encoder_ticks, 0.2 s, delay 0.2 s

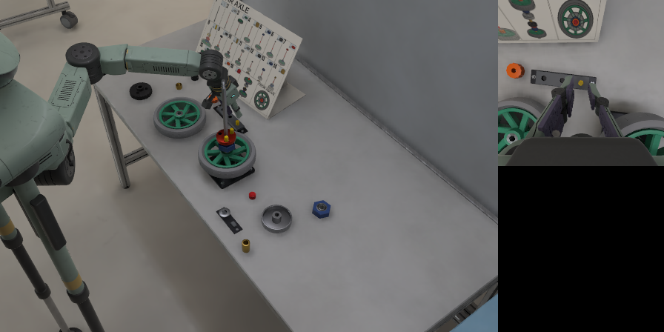R joints -38 95 93 95 100 73 133, 841 -103 85, 33 -7 -94, -20 -98 0, 24. Torso joints 607. Base. Camera -209 -959 1334, 53 40 -75, 60 -80 0
1615,3126,3104,3124,3186,2878,3557,24,607,0,0,2048

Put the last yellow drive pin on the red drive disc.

1616,3096,3141,3127,3224,2845,3542,24,607,0,0,2048
